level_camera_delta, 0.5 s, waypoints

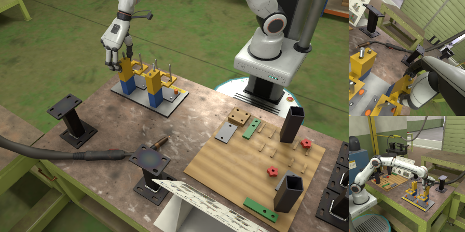R -275 791 1021, -1 100 2, -56 1 -83, 58, tips 21 29 176, 34 108 178, 9 109 178, -14 60 79, -31 60 72. Base. Camera 981, -4 76 65, 100 5 0

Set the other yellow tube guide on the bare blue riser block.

R500502500500500500517t500490500i500507499m500506499r500497508l501496507 B500500500
